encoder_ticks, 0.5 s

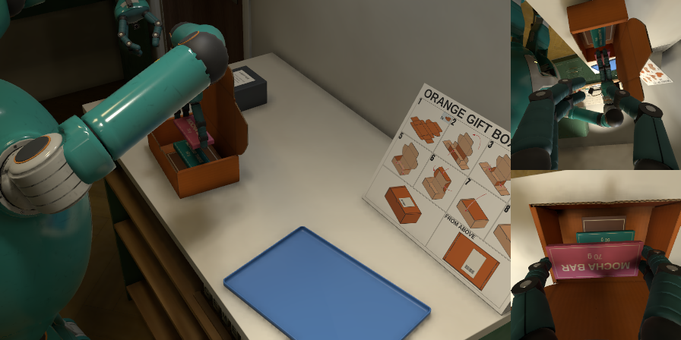R joints 117 28 -101 80 116 -70 -9, 467 33 121, -1 0 -100, 22 98 0, 126, tips 0 -73 145, 12 70 146, -12 70 146. L joints 87 73 -77 64 -22 92 -19, 495 263 250, -20 -83 -51, 91 -35 21, 30, tips 0 24 146, 12 -23 147, -12 -23 147. Torso joints 480. Base. Camera -221 -1065 947, 50 63 -60, 77 -63 -1
3374,2363,900,2956,3366,1248,1943,126,0,-73,145,12,70,146,-12,70,146,3039,2879,1172,2772,1803,3100,1834,30,0,24,146,12,-23,147,-12,-23,147,480,0,0,2048

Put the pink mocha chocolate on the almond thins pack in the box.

3373,2322,906,2900,3371,1239,1933,111,0,-62,148,12,62,149,-12,58,149,3039,2879,1172,2772,1804,3100,1833,30,0,25,147,12,-23,147,-12,-23,147,480,0,0,2048
